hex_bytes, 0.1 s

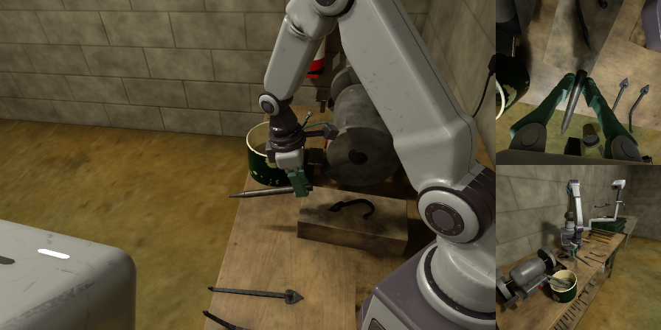R 76 558 531, 23 97 -6, -14 -3 -99, 14. Camera 698, -4 68 73, 100 6 0

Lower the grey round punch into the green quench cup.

80972A7618048C1789FFF
